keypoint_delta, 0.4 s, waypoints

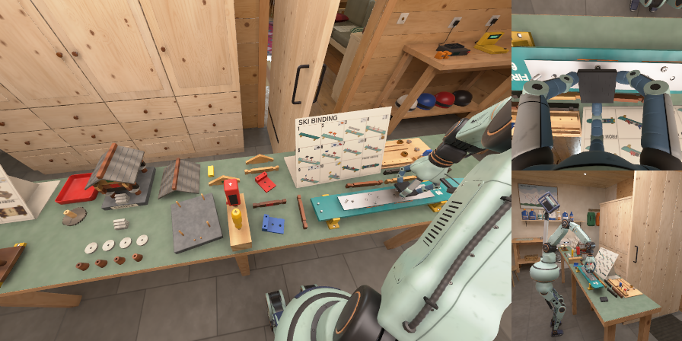R 573 567 366, 1 100 -2, -94 2 34, 58, tips 0 -38 147, 34 19 146, -30 18 146. Base. Head -9 52. Camera 678, 0 78 62, 100 0 0

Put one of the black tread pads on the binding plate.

R500511499486501503515501495t501512497i487488495m507495498 B500500500
